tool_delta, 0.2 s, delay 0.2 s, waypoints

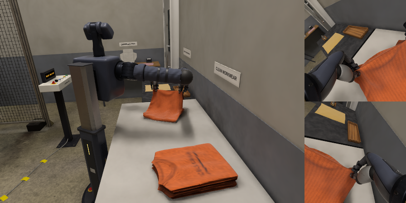R 209 504 1520, -17 99 1, 40 6 91, 0, tips 17 35 124, 20 50 125, 8 47 126, -13 47 122, -28 49 109. L 11 504 1597, 11 99 -12, -41 -6 -91, 0, tips 16 -35 125, 22 -50 126, 3 -49 126, -13 -47 122, -28 -49 109. Base. Camera 1499, -2 36 93, 100 5 0

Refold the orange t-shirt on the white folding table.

R490461460499500500500t503531487i499483493m497492496r500500500l501500500 L522539465501500500500t502468486i497519491m502509496r500500500l500500500 B500500500
